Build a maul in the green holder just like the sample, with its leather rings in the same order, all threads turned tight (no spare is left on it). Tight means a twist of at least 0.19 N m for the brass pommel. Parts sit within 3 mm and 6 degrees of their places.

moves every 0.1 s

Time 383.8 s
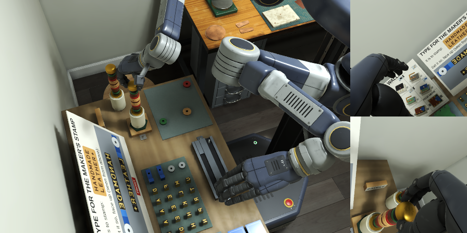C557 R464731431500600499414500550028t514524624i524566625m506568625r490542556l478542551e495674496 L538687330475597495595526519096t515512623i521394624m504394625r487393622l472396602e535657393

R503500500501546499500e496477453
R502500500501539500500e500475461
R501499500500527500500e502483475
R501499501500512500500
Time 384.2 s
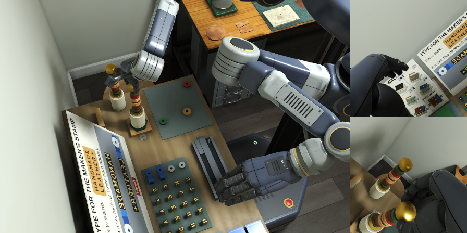C557 R465732431500600500455500589028t514524624i524566625m506568625r490542556l478542551e495665480 L538687330475597495595526519096t515512623i521394624m504394625r487393622l472396602e535657393

hold
hold
hold
hold
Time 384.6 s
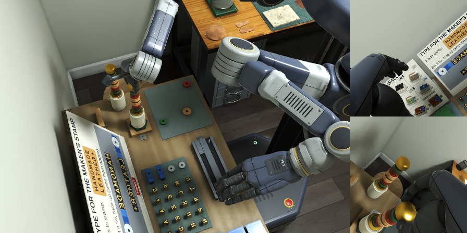C557 R465732431500600500457500590028t514524624i524566625m506568625r490542556l478542551e495665480 L538687330475597495595526519096t515512623i521394624m504394625r487393622l472396602e535657393

Rt501508498i499497499m500496499
Rt499500500i500499500m500499500
Rt500498500i500501500m500501500
Rt500498500i500503500m500503500
Rt500497500i500504500m500504500
Rt500494500i500509500m500507500r500499502l500499501
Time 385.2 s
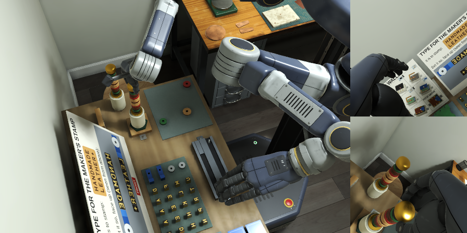C557 R465732431500600500457500590035t514520624i524570625m506572626r490542556l478542551e495665480 L538687330475597495595526519096t515512623i521394624m504394625r487393622l472396602e535657393

Rt501496500r500497503l501497503
Ri500505500r500498506l501498505
Ri500501500r500499504
Rr500500503l500500502
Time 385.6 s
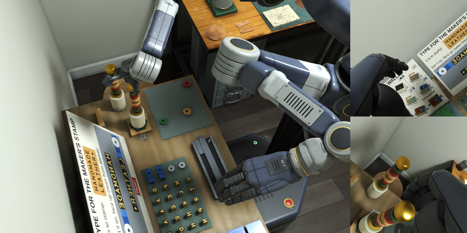C557 R465732431500600500457500590044t515517624i524576625m506577626r490540562l479539556e495665480 L538687330475597495595526519096t515512623i521394624m504394625r487393622l472396602e535657393

R501499500499492500500r500500502l500501503e501490501
R501499500499476500500r500500502e503479512
R502499501500461500500r500500502l500500503
R502500501500451500500r500500502
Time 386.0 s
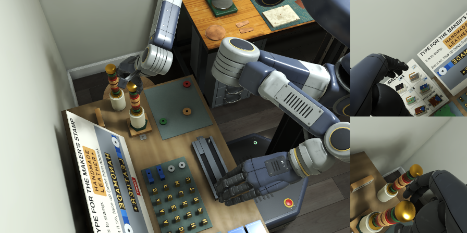C557 R465732431500600500423500564044t515517624i524576625m506577626r490540564l478540559e496659486 L538687330475597495595526519096t515512623i521394624m504394625r487393622l472396602e535657393

R501500501500446500500r500500502
R501499501500444500500e511494550
R501499500499446500500
R502499500499449500500
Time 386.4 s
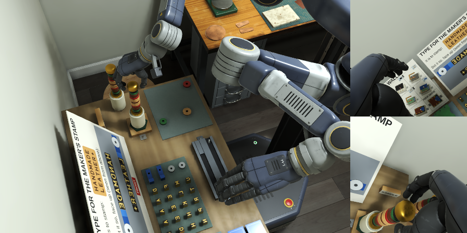C557 R465732431500600501401501487044t515517624i524576625m506577626r490540566l478539559e500656507 L538687330475597495595526519096t515512623i521394624m504394625r487393622l472396602e535657393

R502499500499452500500
R501499500499459500500
R500499500499465500500e510507521
R500499500499467500500
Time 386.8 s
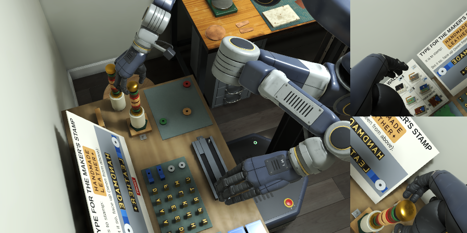C557 R465732431500600501426501433044t515517624i524576625m506577626r490540566l478539559e506659521 L538687330475597495595526519096t515512623i521394624m504394625r487393622l472396602e535657393

R500499500499467500500
R500499500499468500500
R501499500500468500500e499541505
R501499500500465501500e497557497
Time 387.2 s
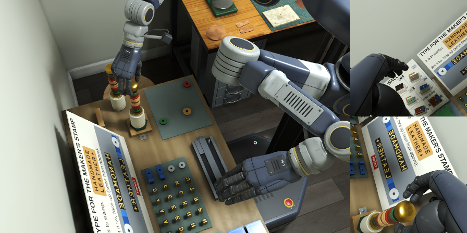C557 R465731431500600500466500406044t515517624i524576625m506577626r490540566l478539559e507671525 L538687330475597495595526519096t515512623i521394624m504394625r487393622l472396602e535657393

R501500500500459500500e493552485
R502501500500454500500
R502500499500449501500
R501499499500446501500e478499453
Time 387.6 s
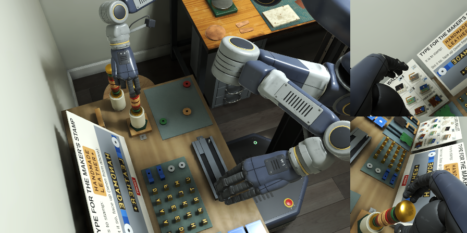C557 R465732431500600500536500407044t515517624i524576625m506577626r490540566l478539559e502687516 L538687330475597495595526519096t515512623i521394624m504394625r487393622l472396602e535657393

R502499499500451500500
R502499500501461500500t500504500i500497500m500496500
R501498500501477501500t500505500i500495500m500494500
Rt500505500i500495500
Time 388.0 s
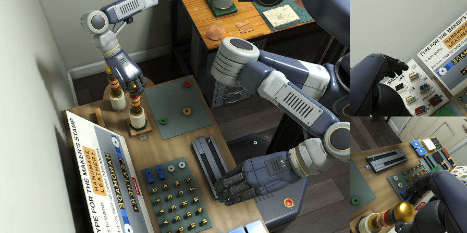C557 R465731431500600500575499434036t515521625i524573625m506572626r490540566l478539559e497684499 L538687330475597495595526519096t515512623i521394624m504394625r487393622l472396602e535657393

Rt500505500i500495500m500494500
Rt500504500i500495500m500494500
Rt500499500i500495500m500494500
R501500500500500500500t500499500i500495500m500499500
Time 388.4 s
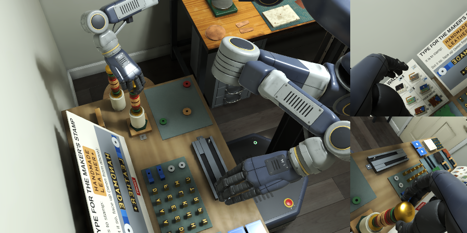C557 R465731431500600500575500434031t515521625i524567625m506567626r490540566l478539559e496684499 L538687330475597495595526519096t515512623i521394624m504394625r487393622l472396602e535657393

Rt500504499i500499500m500498499
Rt501511498i499499499m500497498r500500499l501500499
Rt501514497i499497499m500495498r500500497l501500497
R502500500500501500500t501512498m500494498
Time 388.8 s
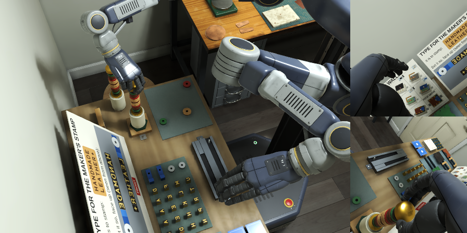C557 R465732431500600500575500433028t515524624i524568625m506568625r490540564l479539557e496684499 L538687330475597495595526519096t515512623i521394624m504394625r487393622l472396602e535657393

R502500500500513500500t501510498i499495499r500500497e503499513
R502500500500527500500r500500497l501500498
R501500501501539501500t501512498i499495499m500493498l501500498
R501500501500546501500t501511498m500494498r500500497l500500498e517505541
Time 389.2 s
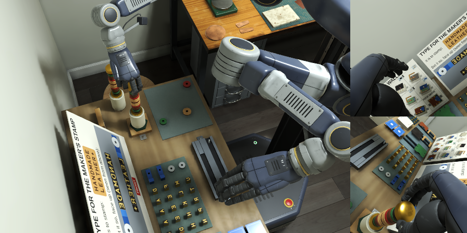C557 R465732431500600501538501408028t514524624i524567625m506567625r490540561l479539555e500685510 L538687330475597495595526519096t515512623i521394624m504394625r487393622l472396602e535657393

R501500501500549500500t502513498m500493498r500500497l500500498
R501500500500549500500t502515496i499493498m500492497l500500498e516490532
R501500499499545500500r500501498l500501498
R502500500499540500500
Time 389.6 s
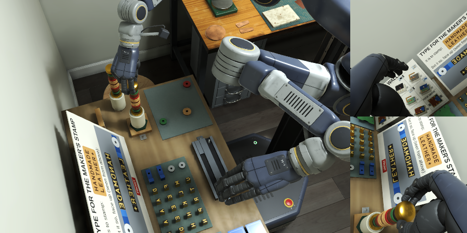C557 R465732431500600500470500405027t514524624i524567625m506567625r491540558l479540552e506682524 L538687330475597495595526519096t515512623i521394624m504394625r487393622l472396602e535657393

R502500500500537500500l500501499
R501500500501537500500t503513497i499495499m500493498r499501499l500501499
R501500500501538500500t503514497i499494499m500492498e494488493
R502500500500539500500r499501499l500501499
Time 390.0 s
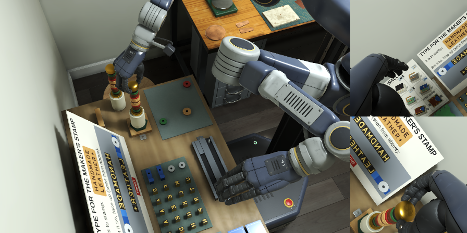C557 R465732431500600500424500435028t515524624i524567625m506568625r490541557l478541551e506674525 L538687330475597495595526519096t515512623i521394624m504394625r487393622l472396602e535657393

R501500500500541500500i499493498r500502499e487494479
R501500500501544500500
R501500499501548500500e480496460
R501500499500550500500
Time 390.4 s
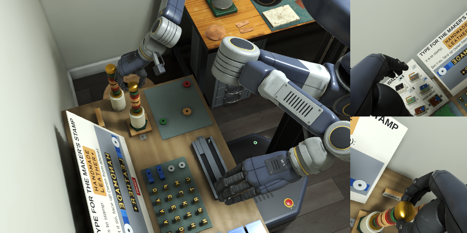C557 R465732431500600499400500497028t515524624i524567625m507567626r490543556l478542551e500672513 L538687330475597495595526519096t515512623i521394624m504394625r487393622l472396602e535657393

R501500500501551500500e483503451
R502500500501551499500
R502500500501551499500e491499449
R502500500501549499500e495481452
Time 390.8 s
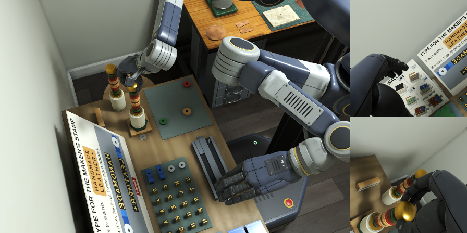C557 R464732431500600499425500566028t515524624i524567625m507567626r490543556l478542551e495673493 L538687330475597495595526519096t515512623i521394624m504394625r487393622l472396602e535657393

R502500500501542499500e499474459
R502499500501533500500e501481467
R502499500500518500500t502512498i499495499m499493498
Rt502510498i499496499m499494498
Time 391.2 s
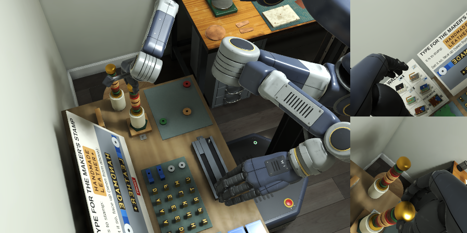C557 R465732431499600500457500590028t515524624i524567625m506567626r490543556l478542551e495665480 L538687330475597495595526519096t515512623i521394624m504394625r487393622l472396602e535657393

R502500501500501499500
hold
R502499500500500500500
Rt501507499i500497500m500496499
R501500500t500502500i500499500m500499500
Rt500499500i500501500m500501500
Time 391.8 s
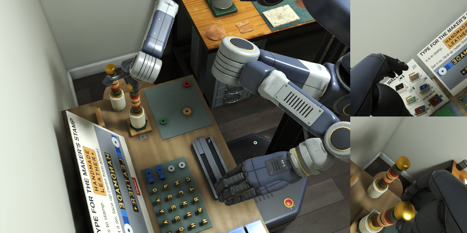C557 R465732431500600500457500590031t515523625i524569625m506569626r490543556l478542551e495665480 L538687330475597495595526519096t515512623i521394624m504394625r487393622l472396602e535657393

Rt500498500i500502500m500502500
Rt500497500i500503500m500503500
Rt500496500i500504500m500505500
Rt500495500i500507500m500507500r500497503l500499501
Ri500505500r500498506l501498505
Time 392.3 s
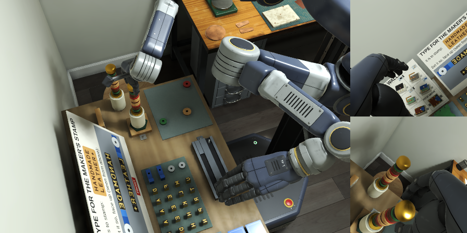C557 R465732431500600500457500590041t515518625i524575626m506575626r490541557l478541551e495665480 L538687330475597495595526519096t515512623i521394624m504394625r487393622l472396602e535657393

Rt500498500r500499505l500498504
Rr500500503l501498504
R501499500500496500500m501500499r500500502l500499504e501493499
R501499500500483500500r500500502e503481507
